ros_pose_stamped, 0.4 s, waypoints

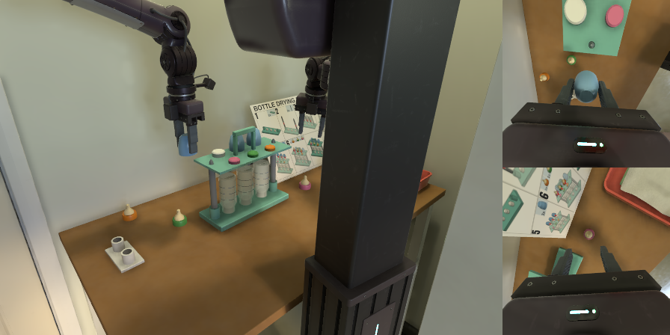R 389 -291 211, 13 -3 -99, -76 -64 -8, 53. L 346 149 262, 0 0 -100, -97 -22 0, 45. Base. Camera -421 394 556, 79 -45 -41, -50 -87 -1
right_pose: {position: {x: 0.3889, y: -0.2907, z: 0.2109}, orientation: {x: -0.903, y: 0.423, z: -0.067, w: 0.015}}
right_gripper: {position: 0.0535}
left_pose: {position: {x: 0.3459, y: 0.1492, z: 0.2619}, orientation: {x: -0.782, y: 0.623, z: 0.001, w: 0.000}}
left_gripper: {position: 0.0453}
base: {forward: 0.0000, left: 0.0000, turn_left: 0.000}

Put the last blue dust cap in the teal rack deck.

right_pose: {position: {x: 0.3890, y: -0.2917, z: 0.2104}, orientation: {x: -0.903, y: 0.423, z: -0.067, w: 0.016}}
left_pose: {position: {x: 0.3909, y: 0.0628, z: 0.2578}, orientation: {x: -0.782, y: 0.623, z: 0.001, w: 0.000}}
left_gripper: {position: 0.0355}
base: {forward: -0.0002, left: 0.0002, turn_left: 0.000}
